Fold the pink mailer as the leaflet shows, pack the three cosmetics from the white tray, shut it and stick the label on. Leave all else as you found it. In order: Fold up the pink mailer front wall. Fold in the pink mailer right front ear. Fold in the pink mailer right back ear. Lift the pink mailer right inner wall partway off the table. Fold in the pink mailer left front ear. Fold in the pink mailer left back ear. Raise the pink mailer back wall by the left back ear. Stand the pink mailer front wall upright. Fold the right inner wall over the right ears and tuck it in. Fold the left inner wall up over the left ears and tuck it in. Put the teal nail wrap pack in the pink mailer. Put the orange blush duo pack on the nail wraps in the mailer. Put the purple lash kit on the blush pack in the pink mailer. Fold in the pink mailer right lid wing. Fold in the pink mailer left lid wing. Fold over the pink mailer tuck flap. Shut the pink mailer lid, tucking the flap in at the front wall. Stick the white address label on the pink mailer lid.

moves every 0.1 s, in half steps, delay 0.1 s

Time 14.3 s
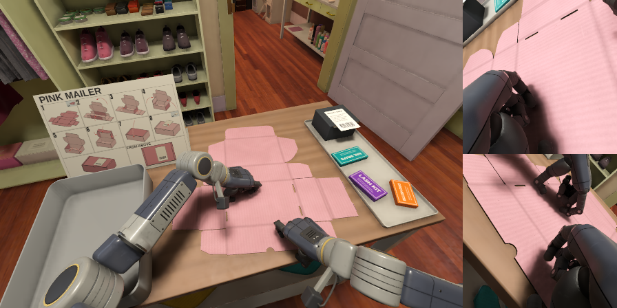C548 R526644299492599512447486584029t516517607i516577607m506544575r490540566l478539560e615631260 L497646338499600502408500462028t516483606i516423607m506456574r490460566l478461560e428602268

hold
R500504504
R500510504 Li500501503
R500514506 Lt501502501
R500512506
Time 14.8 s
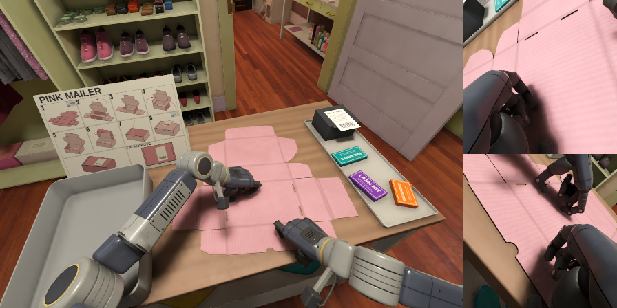C548 R526645299492599512447486584029t516517607i516577607m506544575r490540566l478539560e615631260 L497646338500600502408500462028t516483606i516423607m506456574r490460566l478461560e428603268

R500508510
R499506518
R499506526
R499506524
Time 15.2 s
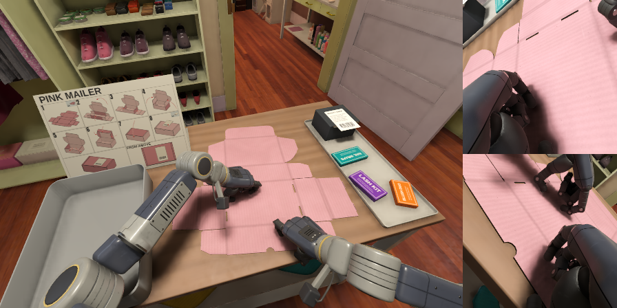C548 R526646301492599512447486584029t516517607i516577607m506544575r490540566l478539560e615631260 L497646338500600502408501462028t516484607i516424607m506456574r490460566l478461560e428603268

R501506520 Li499500502
R501506514
R500502512t498502499
R498498512
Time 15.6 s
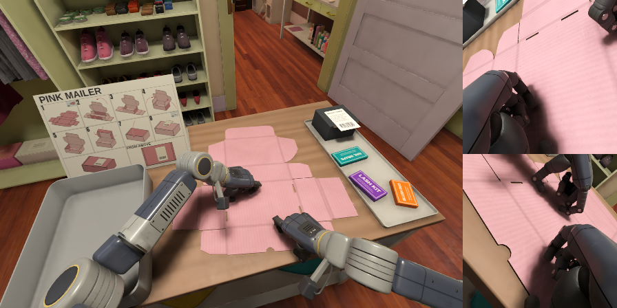C548 R526646302492599511447487584031t518515607i516577607m506544575r490540566l478539560e615630261 L497646338500600502408501461028t516484607i516424607m506456574r490460566l478461560e428603268

R498492512t497503499 Lt501501500
R498484512 Li499499502
R501476518t496505498
R501466526t496505497
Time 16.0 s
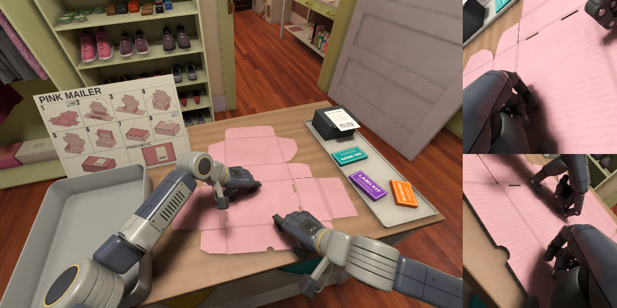C548 R526643303492599511447486584031t518514608i516577607m506544575r490540566l478539560e614630263 L497646338500600502408501461028t516483606i516423607m506456574r490460566l478461560e428603268

R497458536t496505497 Lt501501501
R496456542t500500499
R498458552t502498501
R498468562
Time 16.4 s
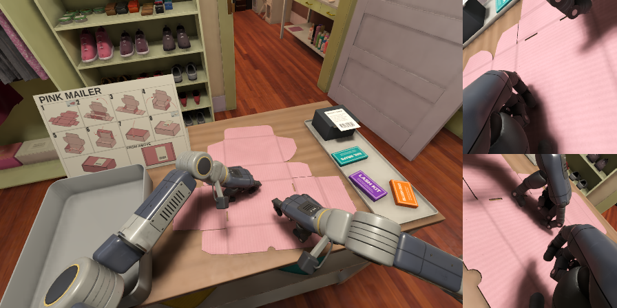C548 R525634311492599512447486584026t514519606i516577607m506544575r490540566l478539560e612626270 L497646338500600502408501462028t516483606i516423607m506456574r490460566l478461560e428603267

R497484568
R497500570e499476528 Li499500503
R499514564 Lt500502501
R498522554
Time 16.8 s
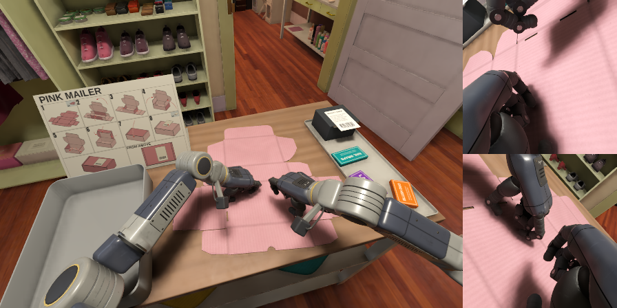C548 R525632327492599511447486584028t516517607i516577607m506544575r490540566l478539560e611620279 L497646338500600502408501462028t516483607i516423607m506456574r490460566l478461560e428603267

R499520536
R501512516
R500504504
hold
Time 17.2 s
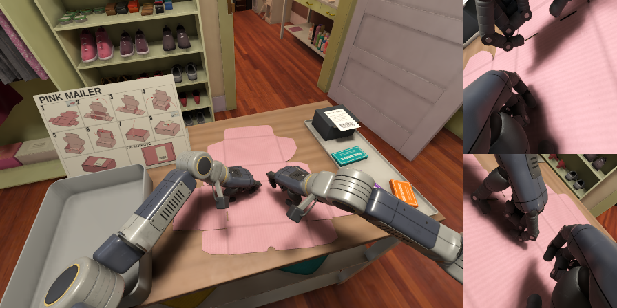C548 R525635331492599512447486584028t516517607i516577607m506544575r490540566l478539560e610620279 L497646338500600502408501462028t516483607i516423607m506456574r490460566l478461560e428603267

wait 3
R498502500
hold
hold
R500502502
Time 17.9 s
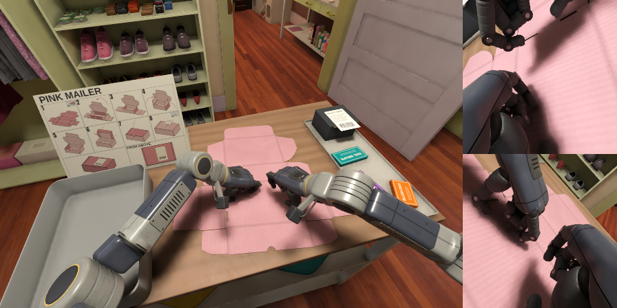C548 R524635331492599512447486584028t516517607i516577607m506544575r490540566l478539560e610620279 L497646338500600502408501461028t516483607i516423607m506456574r490460566l478461560e428603267

Lt499502500
R500502500
R501500486
R503496468 Lt499502501
R504494448
R503492432500498500500e507514480
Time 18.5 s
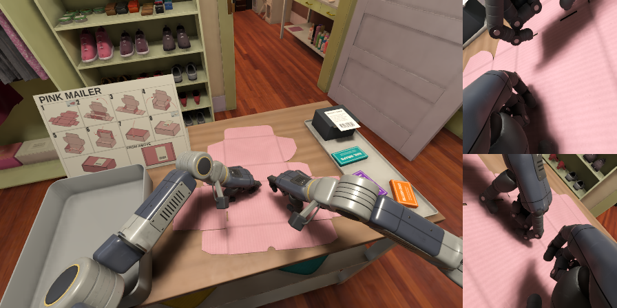C548 R525634326492599512447486584028t516517607i516577607m506544575r490540566l478539560e610621278 L497646338500600502408501461028t516483606i516423607m506456574r490460566l478461560e428603267

R505492424e507512480
R505494420 Li499499502
R505504422
R505520430498498498500
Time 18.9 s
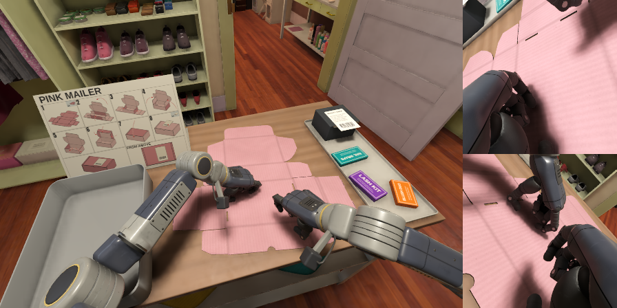C548 R526632309492599513446485583028t516517607i516577607m506544575r490540566l478539560e612625272 L497646338500600502408501461028t516483607i516423607m506456574r490460566l478461560e428603267

R502540452e512522455
R501554476e518516453 Lt498502501
R500552494e516512461
R500542502e513508473
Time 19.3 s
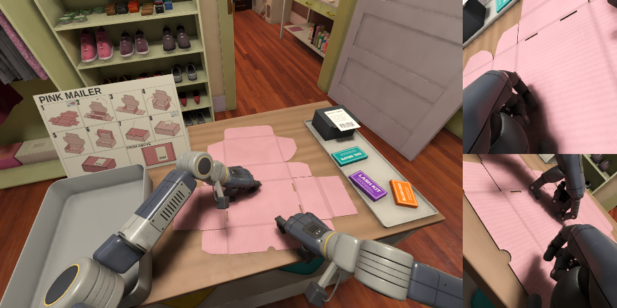C548 R527642299492599512446486583028t516517607i516577607m506544575r490540566l478539560e614631261 L497646338500600502408501461028t516483607i516423607m506456574r490460566l478461560e428603268

R498530504e509502486 L498536496496502500500
R498518508e506500494 Li499498503
R499510514e502500500
R499506522e500498506
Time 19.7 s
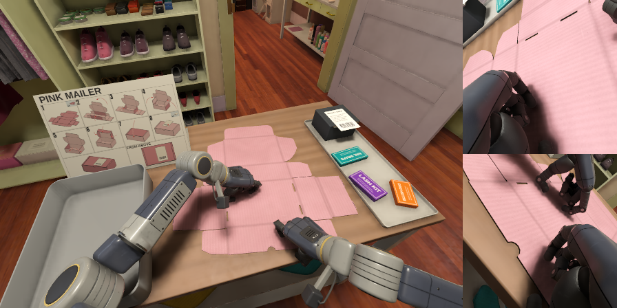C548 R526646300492599512446486583028t517517607i516577607m506544575r490540566l478539560e616631259 L497646338500600501408501461028t516483607i516423608m506456574r490460566l478461560e428603268

R499506526e500498508 Lt498502501
R499506522e502498506 Li499498502
R501506516t499499500 Lt497502501
R500504512
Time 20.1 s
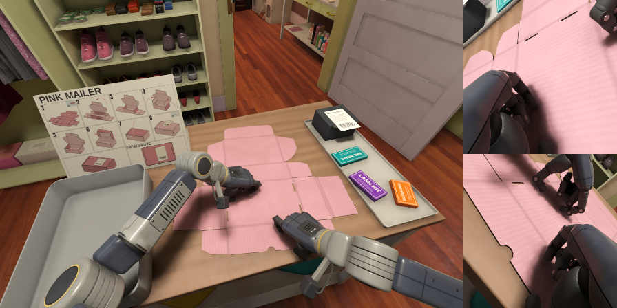C548 R526646303492599511445487583030t518516607i516577607m506544575r490540566l478539560e615630260 L497646338501600501408501461028t516483607i516423608m506456574r490460566l478461560e428603267

R500500512
R500496510t497502499
R500488510 Lt498502501
R500480512t496503498
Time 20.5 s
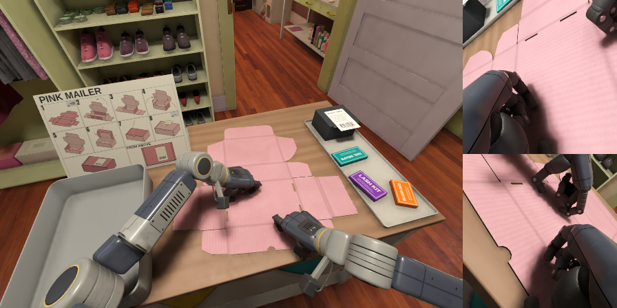C548 R526645303493599511445487583031t518515608i516577607m506544575r490540566l478539560e615630261 L497646338500600501408501461028t515483607i516423607m506456574r490460566l478461560e428603267

R501470520t496504498
R501462530t496504498
R498456540
R496456548t501499500
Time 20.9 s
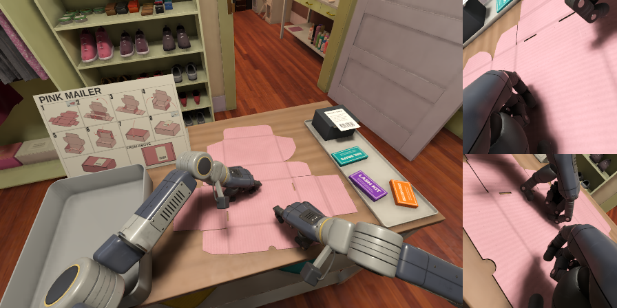C548 R526637309493599512446486583027t514518606i516577607m506544575r490540566l478539560e613627269 L497646338501600501408501461028t515483607i516423607m506456574r490460566l478461560e428603267

R494462558
R495474566e496468544
R495492570t501499500e499474532 Li500499502
R497508568e501484520
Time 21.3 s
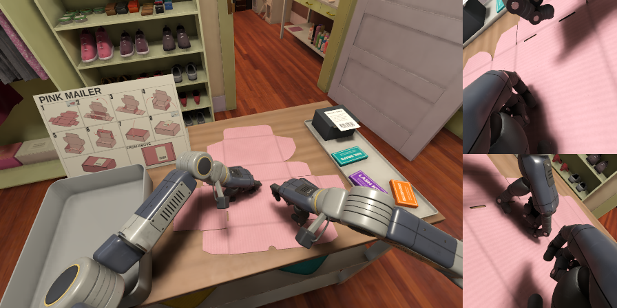C548 R525631322493599511445486583028t515517606i516577607m506544575r490540566l478539560e611620278 L497646338500600501408501461028t515483607i516423607m506456574r490460566l478461560e428603267

R498520558
R498524544
R497516524
R498506510
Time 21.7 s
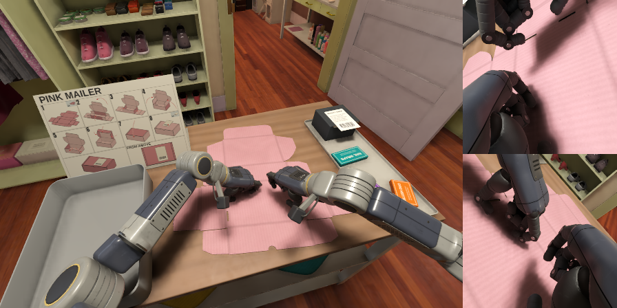C548 R525635331493599511446487583028t516517606i516577607m506544575r490540566l478539560e611619280 L497646338500600501408501461028t515483607i516423607m506456574r490460566l478461560e428603268

R500502502
hold
hold
Li500499503
R500500494
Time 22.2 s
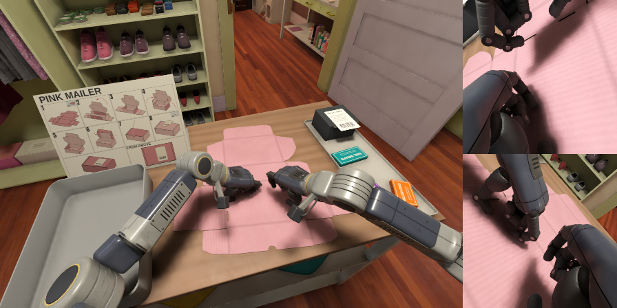C548 R525635331492599512446486583028t516517606i516577607m506544575r490540566l478539560e611620279 L497646338500600501408501461028t515483607i516423607m506456574r490460566l478461560e428603268

R501498478
R502496458 Lt498503502
R506494440e507514480
R505492428e509516478
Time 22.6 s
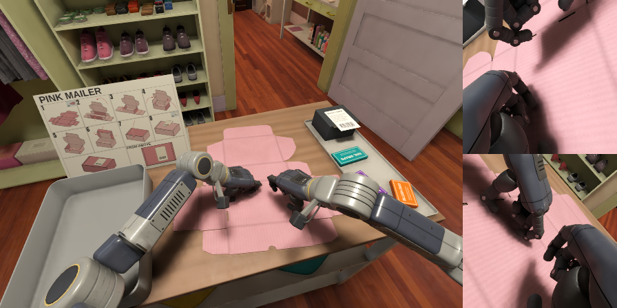C548 R525634326492599512445486583028t516517606i516577607m506544575r490540566l478539560e611621277 L497646338501600501408501461028t515483607i516423607m506456574r490460566l478461560e428603267

R505490422500498500500e505516476
R505498420e503520470
R505512424e503524464
R506530440
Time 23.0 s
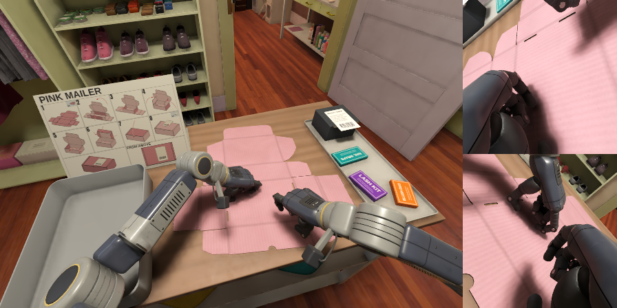C548 R527633307492599512445485582028t516517606i516577607m506544575r490540566l478539560e613627269 L497646338501600501408501461028t515483607i516423608m506456574r490460566l478461560e428603267

R503548466
R499554486
R498548498 Li500499502
R498536504
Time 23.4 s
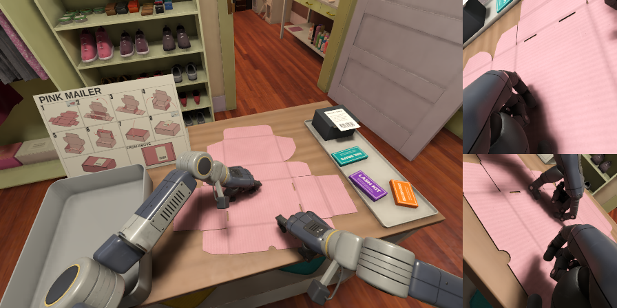C548 R527642300492599512445486582028t516517606i516577607m506544575r490540566l478539560e615631259 L497646338501600501408501461028t515483607i516423608m506456574r490460566l478461560e428603268

R500524506
R500514510
R499506518
R497506522
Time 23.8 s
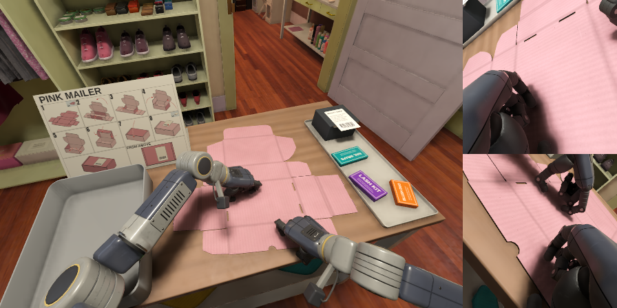C548 R527646301492599512445486582028t516517606i516577607m506544575r490540566l478539560e616631258 L497646338500600501408501461028t515483607i516423607m506456574r490460566l478461560e428603268

R497506524
R499506520
R501506514
R500502512t499501500
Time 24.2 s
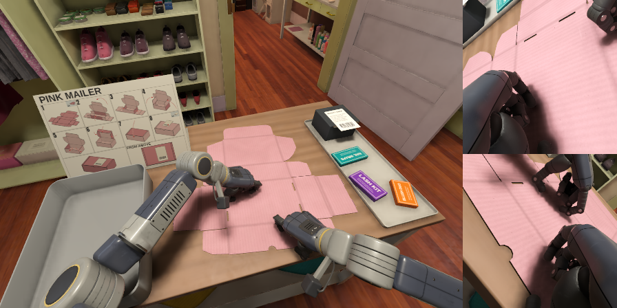C548 R527646303492599511445486582030t517516607i516577607m506544575r490540566l478539560e615631260 L497646338500600501408501461028t515483607i516423607m506456574r490460566l478461560e429603268

R498498512t498501500
R498492512
R498486512t497503499
R501476516e499488524
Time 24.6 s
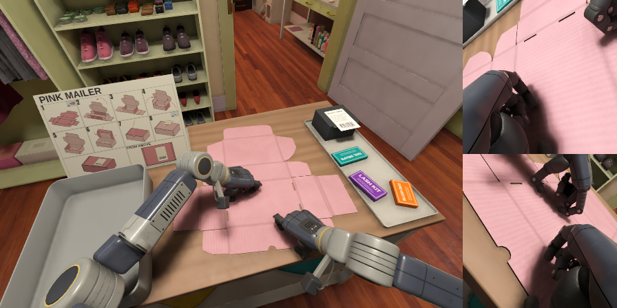C548 R527645304492599511445486582031t518514608i516577607m506544575r490540566l478539560e615631260 L497646338500600501408501461028t515483607i516423607m506456574r490460566l478461560e428603267

R501464524t496505498
R497456536t496505497
R494454544t498502498
R494458552t501499500
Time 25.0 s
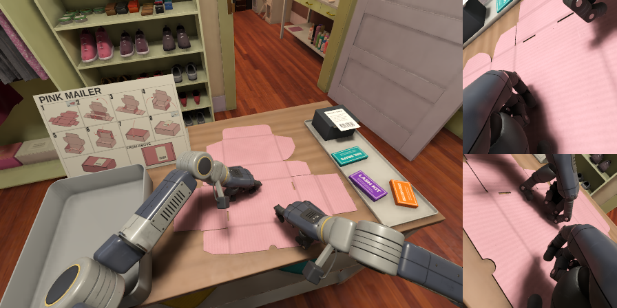C548 R527638308492599512445486582028t515518606i516577607m506544575r490540566l478539560e614628267 L498646338500600501408501461028t515483607i516423607m506456574r490460566l478461560e428603268

R494468562
R495484568e498470538
R495500570
R495514564
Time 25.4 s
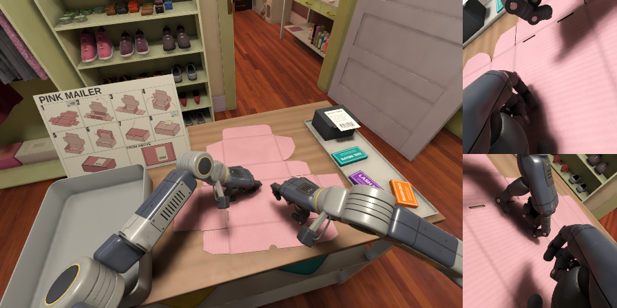C548 R526631321492599512445486582028t516517606i516577607m506544575r490540566l478539560e612621277 L498646338500600501408501461028t515483607i516423607m506456574r490460566l478461560e428603268

R496522552
R497522534
R499512516
hold
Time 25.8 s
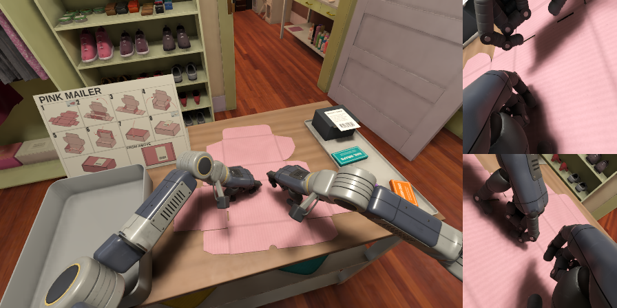C548 R525635332492599511445486582028t516517606i516577607m506544575r490540566l478539560e611619280 L498646338500600501408501461028t515483607i516423607m506456574r490460566l478461560e428603268

hold
R501500480
R504498456
R505498434500498500500e511516476
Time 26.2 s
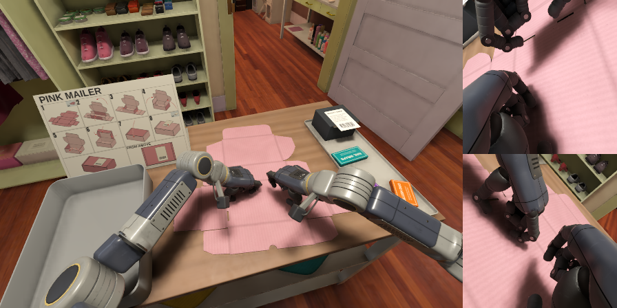C548 R525635329492599512445486582028t516517606i516577607m506544575r490540566l478539560e611621277 L498646338500600501408501461028t515483607i516423607m506456574r490460566l478461560e428603268

R507498418e513520469
R508496408e507524464
R506502408e504526460
R505526424 Li500500502
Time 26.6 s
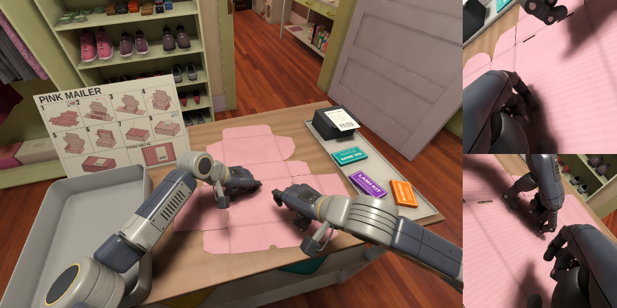C548 R527634313492599512444485582028t516517606i516577607m506544575r490540566l478539560e613625271 L498646338500600501408501461028t515483607i516423607m506456574r490460566l478461560e428603268

R504550448498498498500
R501554474
R500546492
R498532502
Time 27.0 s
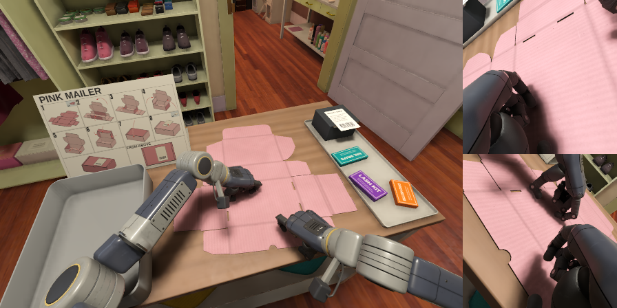C548 R528643301492599512443486581028t516517606i516577607m506544575r490540566l478539560e616631258 L498646338500600501408501461028t515483607i516423607m506456574r490460566l478461560e428603268

R498520506
hold
R500506504
hold
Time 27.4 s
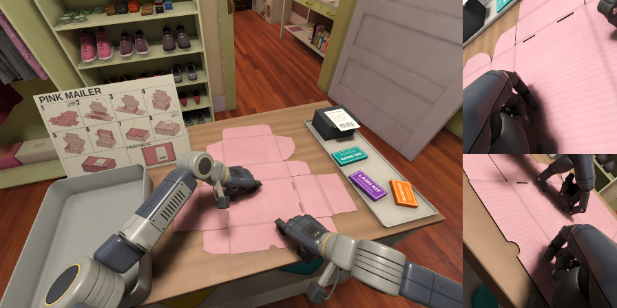C548 R528646301492599511443486581028t516517606i516577607m506544575r490540566l478539560e616631257 L498646338500600501408501461028t515483607i516423607m506456574r490460566l478461560e428603268

hold
R498508512494500496500 Lt498504502
R497510518490500492500t501499500
R497508520492500494500
R499506520
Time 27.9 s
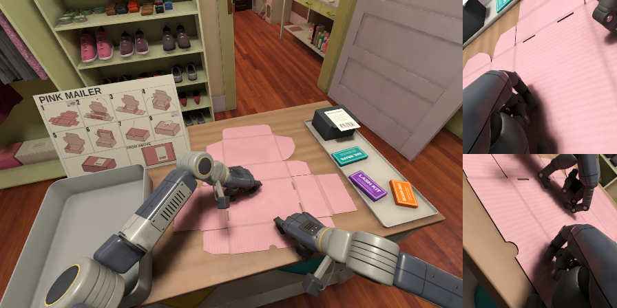C548 R527647303496600506443493582029t517517607i516577607m506544575r490540566l478539560e614631261 L498646338500600501408501461028t514483607i516423607m506456574r490460566l478461560e429603268

R499506518t500499500
R499506516t499499500
R499506514
Rt498501500
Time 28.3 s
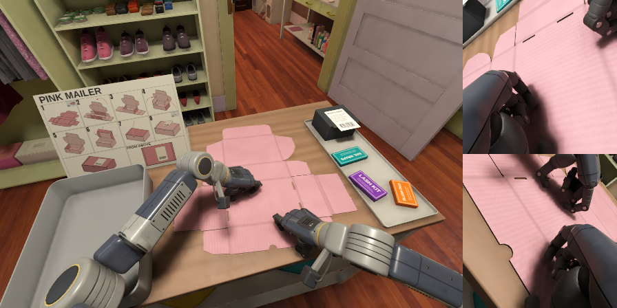C548 R527646304496600506443493582030t518515607i516577607m506544575r490540566l478539560e614630262 L498646338500600501408501461028t514483607i516423607m506456574r490460566l478461560e429603268

Rt497502500
hold
Rt496503499 Lt500504502
R499508514
R499508518t496504499
R499506520t496504499
R499506520t495505499 Li500499502
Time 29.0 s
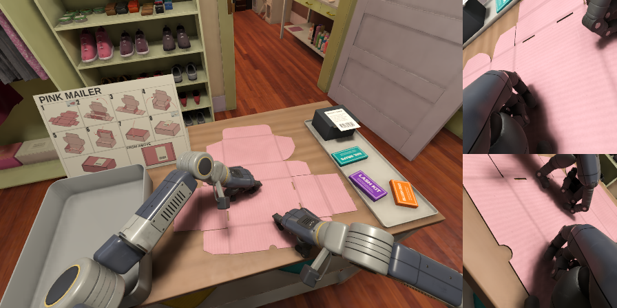C548 R527646305496600505443493582031t518514607i516577607m506544575r490540566l478539560e613630263 L498646338500600502408501461028t514483607i516423607m506456574r490460566l478461560e429603268

Rt495506498
Rt495506498
hold
Rt495507498
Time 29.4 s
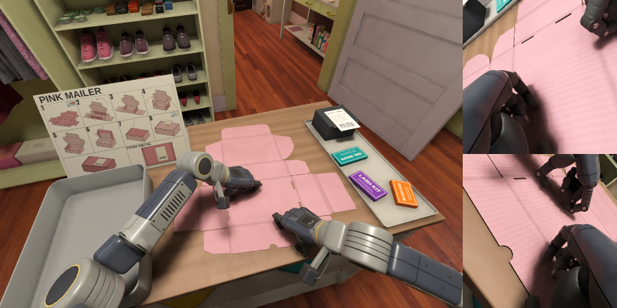C548 R527646305496600505443493582031t517515607i516577607m506544575r490540566l478539560e613630263 L498646338500600502408501461028t513483607i516423607m506456574r490460566l478461560e429603268

hold
R501504516506502504500t495507497
R501498516514502509500 Lt501504502
R500492510518500511500 Lt502503503
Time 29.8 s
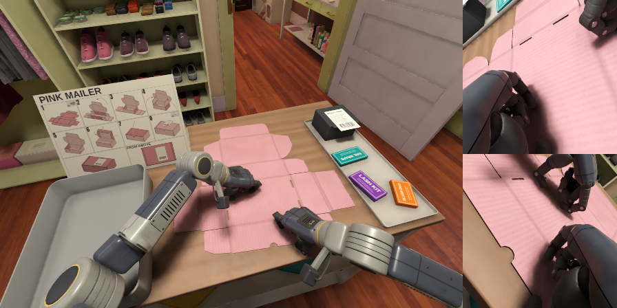C548 R527646306493599510444488582028t514517607i516577607m506544575r490540566l478539560e615631260 L497646338500600502408501461028t513483607i516423607m506456574r490460566l478461560e429603268

R500488508518500511500 Lt503503503
R498482510512500508500t498505497
R498478510
R499478514498500498500t499505497
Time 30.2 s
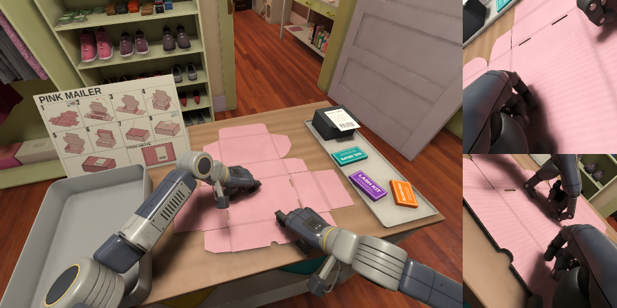C548 R527643306488598518444478580028t514517607i516577607m506544575r490540566l478539560e617632255 L497646338500600502408501461028t513483607i516423607m506456574r490460566l478461560e428603268

R497476518492500496500
R497480518494500496500t499504497 Lt503503503
R497490514t499504497 Lt504503503
Rt502498501
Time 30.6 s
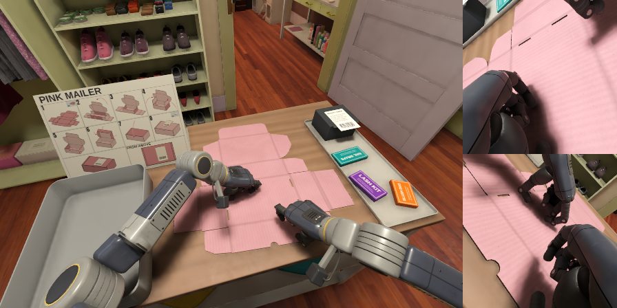C548 R527639308490598515444482581024t514522604i516577607m506544575r490540566l478539560e614630262 L497646338500600501408501461028t513483607i516423607m506456574r490460566l478461560e428603268

Rt502495502
hold
hold
R502502496500498500500 L498514496496492500500t504509506i499493508
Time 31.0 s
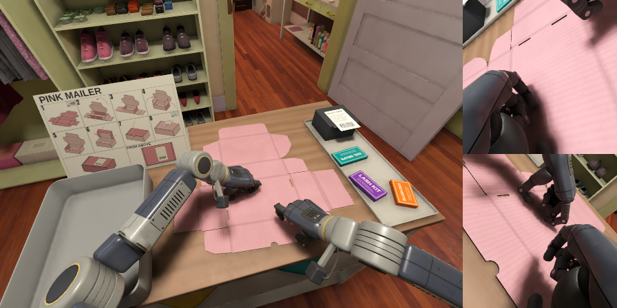C548 R527639308490598515444482581028t516518606i516577607m506544575r490540566l478539560e614630262 L497646338500600502408501461028t513483607i516423607m506456574r490460566l478461560e428603268

R504504492500496500500 L498494498496484500500t504515512i499483518
R504506488 L496482498498486500500t506517515i500485518
R503504486500498500500 L496480498t503509510i500486512
R504506488500496500500 L496492500t499499505i500491503
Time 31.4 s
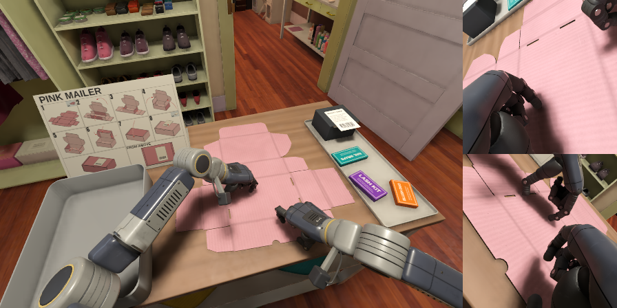C548 R528640306490598515442482580028t516517606i516577607m506544575r490540566l478539560e615631259 L496642338501600500411501454050t518499622i516412626m506456574r490460566l478461560e427601267

R506506490500496500500 L496490502t497496501i500498500
R504508490 L496490500t497498501i499500499
R502510490 Li499500498
R502512494 L500502496i499500498
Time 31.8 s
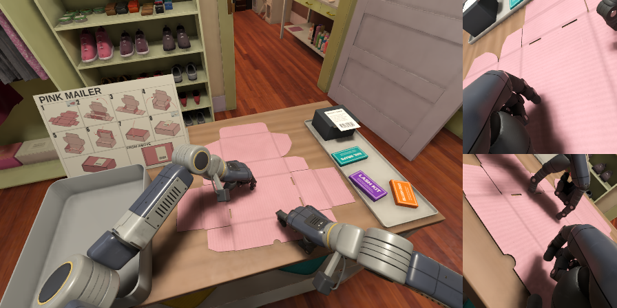C548 R528642304489598514441482579028t516517606i516577607m506544575r490540566l478539560e617632256 L496640339500600500411500454047t515496624i516411625m506456574r490460566l478461560e427601267

R502514496 L500512498
R502514496 L502518500
R502514496498498500500 L502522498e502504498
R500514500 L500526496t498499500
